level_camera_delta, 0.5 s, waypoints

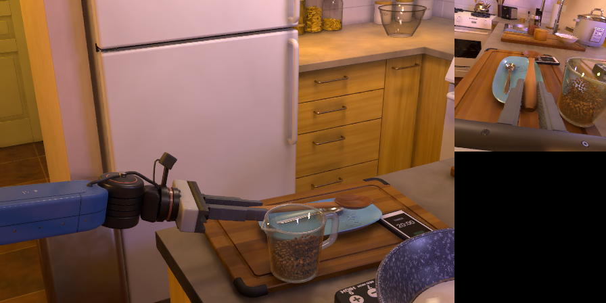R 44 539 982, 94 23 23, 24 0 -97, 23. Camera 627, -1 39 92, 100 3 0

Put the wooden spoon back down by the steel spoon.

R498542508500498500490
